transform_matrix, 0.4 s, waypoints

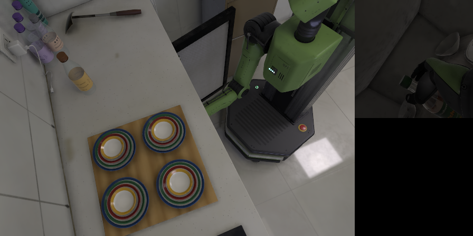R 659 -109 199, 79 61 0, 61 -79 -3, 46, tips 15 16 124, 24 77 125, 6 77 125, -10 40 66. Base. Camera 711 272 1254, -17 -39 -90, -79 60 -11
matrix: 0.018 0.612 0.791 0.659 -0.025 -0.790 0.612 -0.109 1.000 -0.030 0.001 0.199; gripper: 0.046; thumb: 0.015 0.016 0.124; index: 0.024 0.077 0.125; middle: 0.006 0.077 0.125; ring: -0.010 0.040 0.066
base: 0.000 0.000 0.000

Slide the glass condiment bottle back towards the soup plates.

matrix: 0.019 0.608 0.794 0.659 -0.024 -0.793 0.608 -0.109 1.000 -0.031 -0.001 0.199; gripper: 0.031; thumb: 0.015 0.024 0.124; index: 0.024 0.070 0.125; middle: 0.006 0.068 0.125
